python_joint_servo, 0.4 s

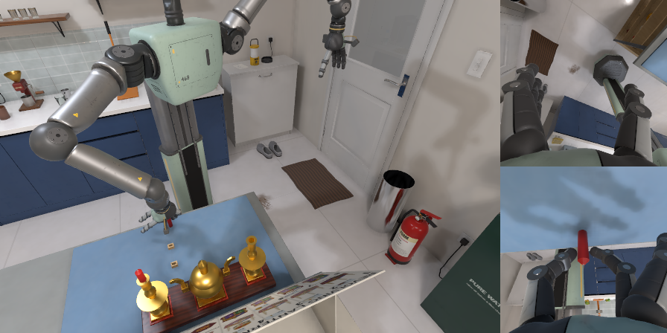R joints 68 64 -122 107 -53 -1 -116, 234 -329 63, -37 17 -91, -43 -90 0, 20, tips 0 -20 145, 23 102 129, 0 18 146, -23 102 129. L joints -12 136 6 104 -66 41 -149, 455 471 517, 0 0 -100, 0 -100 0, 126, tips 0 76 145, 23 -74 147, 0 -74 147, -23 -74 147. Torso joints 919. Base. Camera 990 -592 906, -55 55 -63, 73 68 -3
right.servo_j([1.187, 1.114, -2.126, 1.870, -0.921, -0.023, -2.027])
right.gripper.move(0.020)
right.move_thumb(0.000, -0.020, 0.145)
right.move_index(0.023, 0.102, 0.129)
right.move_middle(0.000, 0.018, 0.146)
right.move_ring(-0.023, 0.102, 0.129)
left.servo_j([-0.218, 2.382, 0.104, 1.808, -1.151, 0.714, -2.609])
left.gripper.move(0.126)
left.move_thumb(0.000, 0.076, 0.145)
left.move_index(0.023, -0.074, 0.147)
left.move_middle(0.000, -0.074, 0.147)
left.move_ring(-0.023, -0.074, 0.147)
torso.move(0.919)
base.move(0.000, 0.000, 0.000)

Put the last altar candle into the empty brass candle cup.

right.servo_j([1.196, 1.131, -2.121, 1.888, -0.924, -0.024, -2.022])
right.gripper.move(0.000)
right.move_thumb(0.000, -0.016, 0.145)
right.move_index(0.023, 0.101, 0.130)
right.move_middle(0.000, 0.011, 0.145)
right.move_ring(-0.023, 0.102, 0.130)
